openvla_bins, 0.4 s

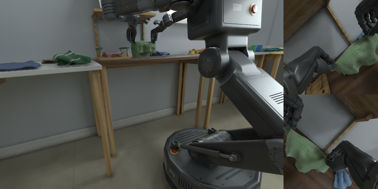R 97 -482 1211, -18 79 59, -54 -58 61, 0, tips 16 32 124, 21 46 124, 4 47 125, -13 47 122, -28 49 109. L -70 -453 1140, -4 76 65, 18 64 -75, 0, tips 14 -39 125, 20 -52 126, 5 -50 125, -13 -47 122, -28 -49 109. Base. Camera 848, -3 -95 -32

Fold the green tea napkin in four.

130 144 131 128 128 128 0 128 128 128 128 128 128 128 128 128 128 128 128 128 128 128 129 145 132 128 128 128 0 128 128 128 128 128 128 128 128 128 128 128 128 128 128 128 128 128 128
